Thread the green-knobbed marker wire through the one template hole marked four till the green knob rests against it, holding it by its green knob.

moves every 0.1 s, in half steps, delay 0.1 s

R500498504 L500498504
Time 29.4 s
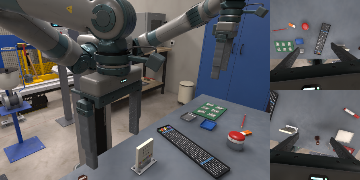C521 R490566332500600500441500419128e412483363 L578543405500600500441500419128e581491489

R498494503 L498494503
R498486503e507490497 L498486503e497492493
R499474502e507478497 L498474503e499480495
R501460503e507462497 L500462504e499466495
R500448504e508454498 L500450504e499458495
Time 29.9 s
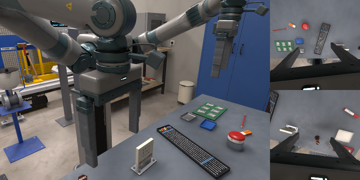C521 R490564332500600500441500419128e412480363 L578540404500600500441500419128e581487489

R500438504e507446500 L500440504e495450492
R498434503e507444500 L500434504e494446491
R499434502e507444500 L500434504e494446491
R499440502e507446500 L500440504e495450492
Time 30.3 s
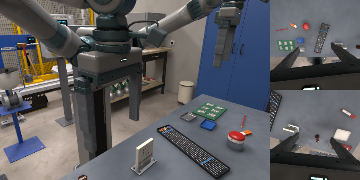C521 R490555332500600500441500419128e412473363 L578532405500600500441500419128e580480489

R501446503e507450497 L499446502e497454493
R500448504e507450497 L501448503e499454495
R500446504e507450497 L500448504e499452495
R500446504e507450497 L500448504e499452495
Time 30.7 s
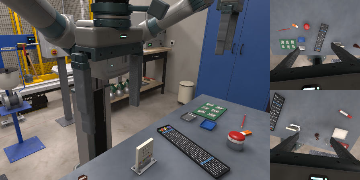C521 R490546332500600500441500419128e412464363 L578522404500600500441500419128e580471489

R500446504e507450497 L498446503e499452495
R500446504e507448497 L498446503e497452493
R500446504e507448497 L500446504e497452493
R498446503e507448497 L500448504e499452495
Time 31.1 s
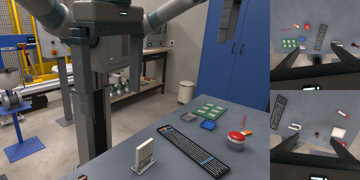C521 R490536332500600500441500419128e412452363 L578512404500600500441500419128e580460489

R498444503e507448497 L500446504e499450495
R498442503e507446497 L500442504e497450493
R500442504e508446498 L500442504e497450493
R500444504e508448498 L498444503e497450493
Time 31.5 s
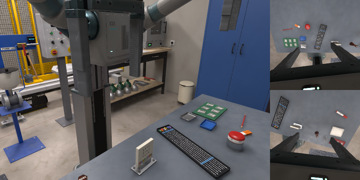C521 R490527332500600500441500419128e412445363 L578504405500600500441500419128e580453489

R501448503e509448496 L498448503e499452495
R501454503e508450495 L500456504e501454494
R499466502e508462495 L500468504e503466495
R498480503 L500482504
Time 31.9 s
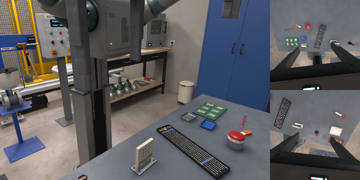C521 R490519332500600500441500419128e412436363 L578495404500600500441500419128e580443489

hold
hold
L493504508501498503500
L487514513502494504490
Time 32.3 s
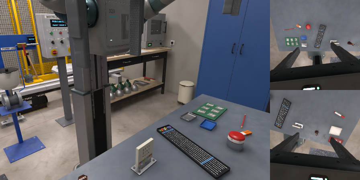C521 R490517332500600500441500419128e412433363 L578493405500600500441500419128e581441489

L478538522505486508500
L468560530507478511481
L456584539511472516500
L449598546514468520489
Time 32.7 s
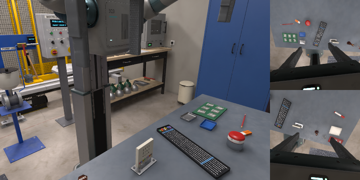C521 R490517332500600500441500419128e412433363 L574501408495600503449500414108e583443490

L443606547514466523500e538558511
L442608549516464524490e537560513
L440608548516464524500e535564512
L440608548516464524489e536568515
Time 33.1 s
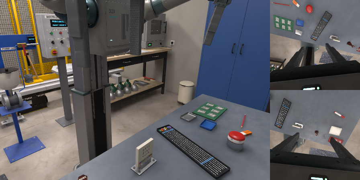C521 R490517332500600500441500419128e412433363 L563522416479597510470503405087e591455494

L440608548516464524500e535572516
L441608546516464524490e534574518
L441610546514464523500
L441608546514464523489
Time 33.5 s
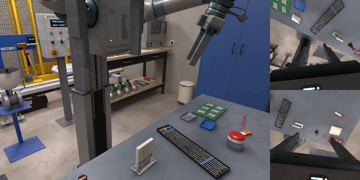C521 R490516332500600500441500419128e412433363 L553541423464592513490510401066e597466497

L441608546514462523500
L441606544516462524490
L441608544516464524500e522588525
L442608542514464523485e517586522
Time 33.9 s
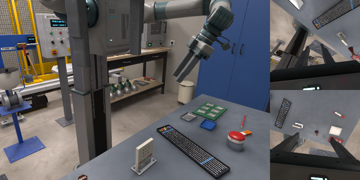C521 R490517332500600500441500419128e412433363 L543560430449585512510519402045e602481502

L444606543514464523500
L445604541515464521491
L449598537514466520500
L457590532512470519500
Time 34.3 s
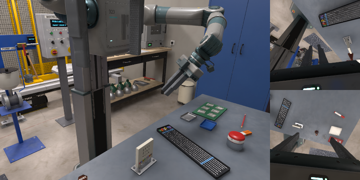C521 R490517332500600500441500419128e412434363 L535576436438578508525529408021e605492506

L466584526510474515500
L471580520510476515500
L477580514509478512500e494568517
L484580511509478512500
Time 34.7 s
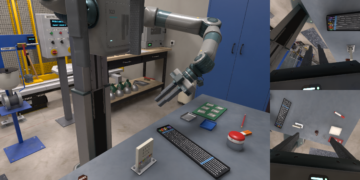C521 R490516332500600500441500419128e412434363 L528593440429570501537539416021e605510511

L490580505507480511500
L495578504507480511500
L496562502505484508500
L499544502504490505500
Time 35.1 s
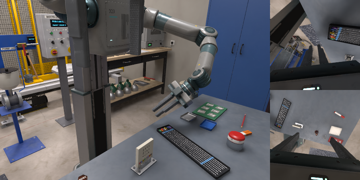C521 R490517332500600500441500419128e412433363 L527607441424565496543546422021e603522514

L499524502
L499510502
L499500502500498500500
hold
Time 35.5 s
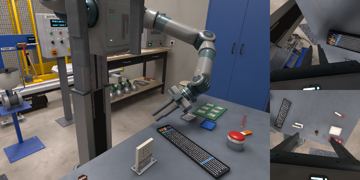C521 R490517332500600500441500419128e412433363 L527610441424565495544547424021e602524514

L501498503
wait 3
L500496504
hold
hold
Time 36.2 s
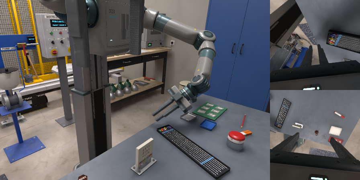C521 R490517332500600500441500419128e412433363 L527610441424565495545547424021e602524515

hold
L500502493
L502504480
L503506469
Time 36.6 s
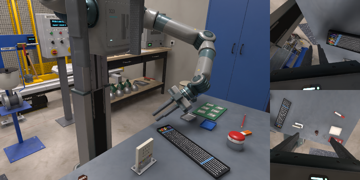C521 R490516332500600500441500419128e412433363 L527610440424565495545547424021e602525514

L502508462
L502514466
L503520476
L502520489
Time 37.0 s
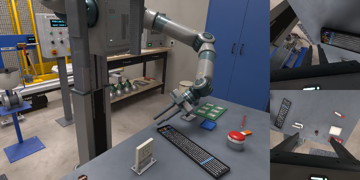C521 R490517332500600500441500419128e412433363 L528612434424564495545547424021e599526510

L502518497
L500514500
L500510500
L501504498
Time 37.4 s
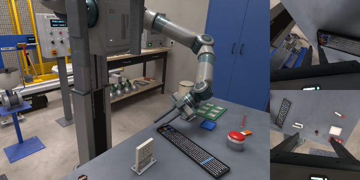C521 R490516332500600500441500419128e412433363 L528615433424564495545547424021e597530508

L503500495
L503498495
L502498497
L503498499
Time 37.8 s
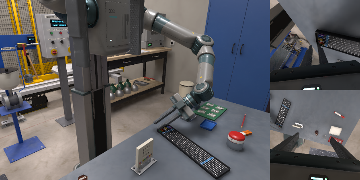C521 R490517332500600500441500419128e412433363 L528616431424565495545547424021e597530507

L502496501498500499500
L501494503497500498500
L498490503493500496500e506486501
L499488502486500492500
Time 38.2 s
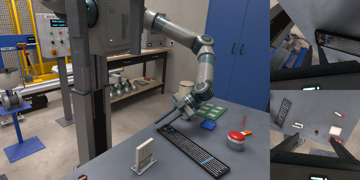C521 R490517332500600500441500419128e412433363 L529615431424565494545546423021e597529507

L502486501478500489500
L505494496472502485500
L509498489466502482500
L510504483466502479500
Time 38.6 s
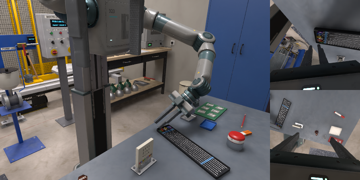C521 R490517332500600500441500419128e412433363 L529614430429569486547532418021e600526510

L511504481466500479500
L510504483466500482500
L508504486470500484500
L505502491478500489500
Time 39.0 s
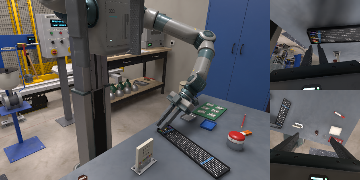C521 R490517332500600500441500419128e412433363 L531615427437573472550510414021e602524514

L503500495486500492500
hold
L502498501497500498500
hold
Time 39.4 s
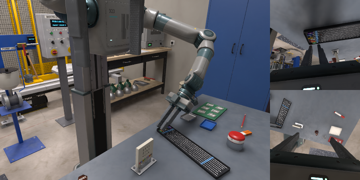C521 R490516332500600500441500419128e412433363 L532615426441573466550500413021e603523515

hold
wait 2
L499502502
L499506502
L499508502
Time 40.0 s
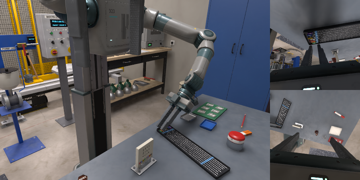C521 R490516332500600500441500419128e412433363 L532616426441573466550500413021e603523515

L498508503
L498508503
L498506503
L499506502
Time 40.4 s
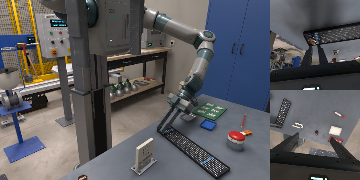C521 R490516332500600500441500419128e412433363 L532617426441573466550500413021e602525515

L499504502
hold
L500502504
L499498502
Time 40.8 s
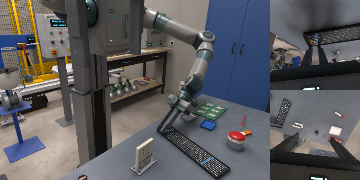C521 R490516332500600500441500419128e412433363 L532618426441573466550500413021e602525515

hold
hold
L500500504
hold
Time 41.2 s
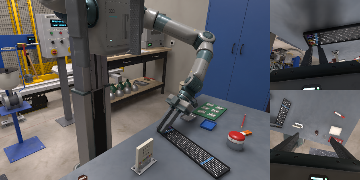C521 R490517332500600500441500419128e412433363 L532618425441573466550500413021e602525515

hold
L500500504500500500495
hold
L498498503501500498495
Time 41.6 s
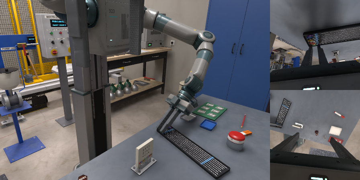C521 R490516332500600500441500419128e412433363 L532618426440573466550500413016e602525516

hold
hold
hold
L501500503500500500495
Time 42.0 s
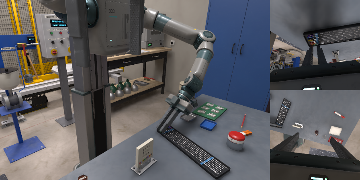C521 R490516332500600500441500419128e412433363 L532618426441573466550500413015e602524515

hold
hold
L499492502
L498484503
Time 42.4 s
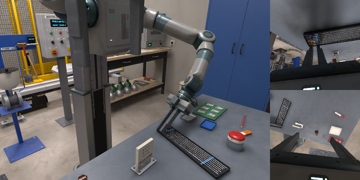C521 R490516332500600500441500419128e412433363 L532618426441573466550500413015e602524515

L495478509
L492478516
L484484530
L476492544
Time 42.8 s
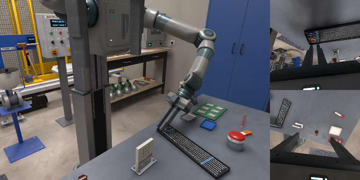C521 R490517332500600500441500419128e412433363 L531615427441573466550500413015e603521516

L474498547499500502500
L478502540
L485508528
L491512518500500500513
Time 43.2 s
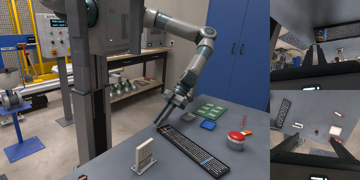C521 R490516332500600500441500419128e412433363 L528615433441573466550500413015e605520518

L495510511
hold
hold
hold
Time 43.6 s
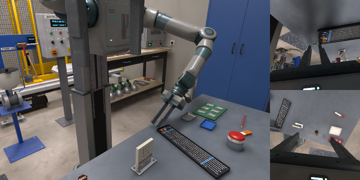C521 R490517332500600500441500419128e412433363 L527617435441573466550500413028e605520519

L498492503498502499500
L498488503498506496500
L498482503495514492500
L498478503493522489500
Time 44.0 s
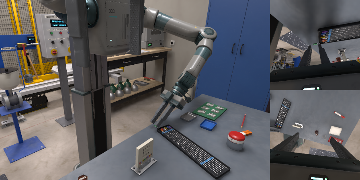C521 R490516332500600500441500419128e412433363 L527616436441574467548499412028e605519518

L497480505490530485500
L499484506488536481500
L499490506486538480500e497474470
L499494506486538480500e495476466
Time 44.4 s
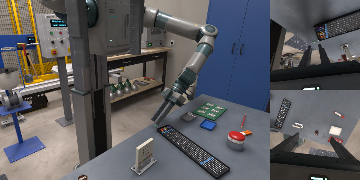C521 R490517332500600500441500419128e412433363 L526613436443577473531489406028e605515514

L499496506486538480500
L500496507489538479500
L499496509489538479500
L500496507487538478500
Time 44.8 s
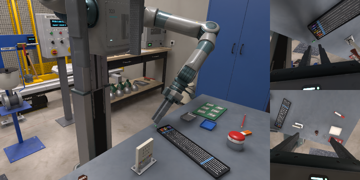C521 R490517332500600500441500419128e412433363 L526612436446581478510481402028e604512510

L499498506487540478500
L499498506487540478500
L501500505488538481500
L501500505486538480500
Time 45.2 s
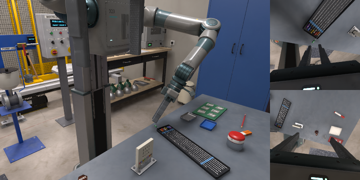C521 R490516332500600500441500419128e412433363 L526612437453587485481473406028e602507503

L503502507486538480500
L503500507487538478500
L503502507489538479500
L500502507489538479497e486474466
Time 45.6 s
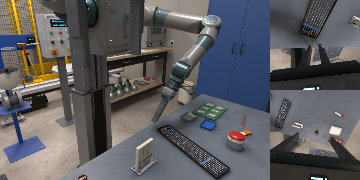C521 R490516332500600500441500419128e412433363 L527612438461591488457470415028e600503499

L501504505487538478497
L504504505487538478500
L503506507486540480500
L503504507488538481500e487494478
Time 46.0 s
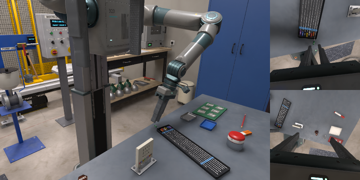C521 R490517332500600500441500419128e412433363 L527613438469595489435471429025e598500493

L502504504488536481500
L502504504490530482500
L502502504491522488500
L501500503495514492500
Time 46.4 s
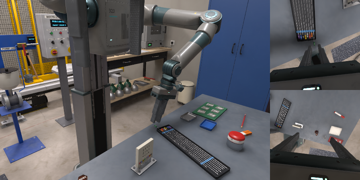C521 R490516332500600500441500419128e412433363 L528614439477597488420474446025e596499490

L501500503498508496500
hold
hold
hold
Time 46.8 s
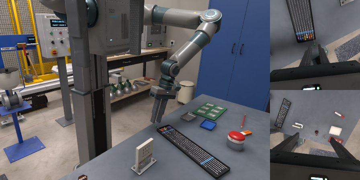C521 R490517332500600500441500419128e412433363 L528615439479597488416476451025e596499490

L499504502500500500497
L498510499500500500494
L497518498e497528501
L495522497500500500497e498536503
L496522500e496536502
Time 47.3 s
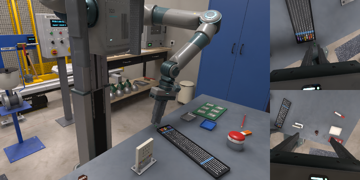C521 R490517332500600500441500419128e412433363 L528617438479597488416476451016e595502490

L496518500
L497510501
hold
hold
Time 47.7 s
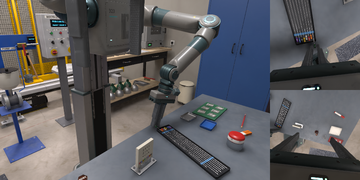C521 R490516332500600500441500419128e412433363 L527620438479597488416476451016e595505490

L499500502500500500484
hold
hold
L500498504
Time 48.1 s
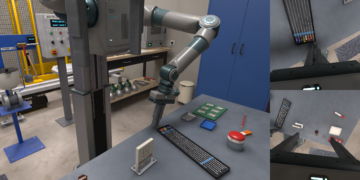C521 R490516332500600500441500419128e412433363 L527620437479597488416476451005e595505490

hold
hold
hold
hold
